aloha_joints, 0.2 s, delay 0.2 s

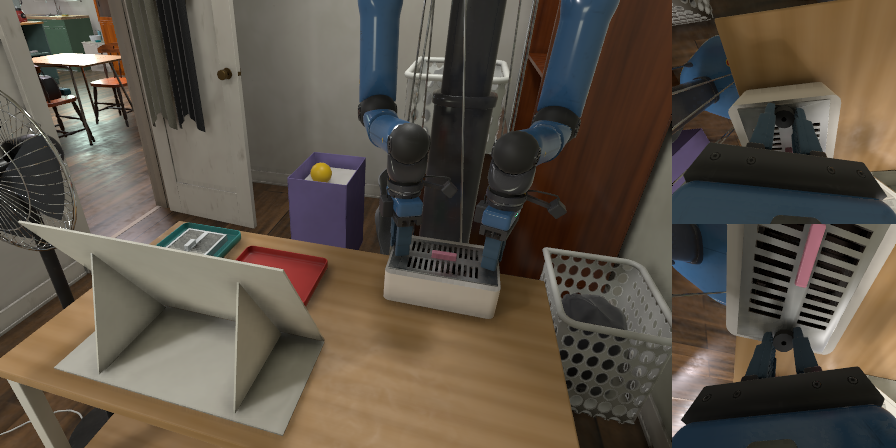R joints -22 -2 103 0 -101 87, 397 -85 89, -1 0 -100, 90 43 0, 27. L joints -20 -3 104 0 -101 -87, 396 100 90, 0 0 -100, 96 -29 0, 27. Torso joints 768. Base. Camera 1150 4 562, -83 -25 -49, -29 96 0
[-0.350, -0.056, 1.821, 0.001, -1.761, -1.519, 0.28, -0.389, -0.034, 1.795, 0.003, -1.765, 1.519, 0.29, 0.768, 0.000, 0.000, 0.000]

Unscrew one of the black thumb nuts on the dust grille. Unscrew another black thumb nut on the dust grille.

[-0.347, -0.057, 1.822, 0.004, -1.759, -0.634, 0.22, -0.391, -0.039, 1.804, -0.001, -1.764, 0.633, 0.23, 0.769, 0.000, 0.000, 0.000]
